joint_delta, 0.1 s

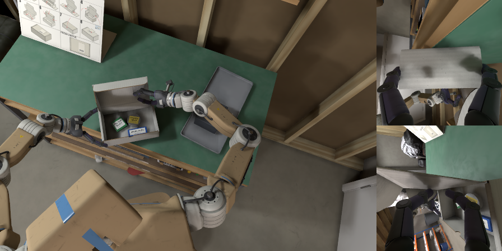R joints 62 50 -69 88 -28 14 -117, 548 -171 141, 48 78 -41, -22 -35 -91, 24, tips 0 -20 146, 0 20 146. L joints 78 14 -112 53 -15 45 -30, 488 3 42, -6 -84 -53, 100 -7 0, 126, tips 0 86 138, 0 -82 140. Torso joints 491. Base. Camera -7 -122 1230, 32 -18 -93, -28 -96 9

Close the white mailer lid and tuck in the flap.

R502496500496500496500502t500498501 L500497497496501506496500t500478509i500533510 B500500500
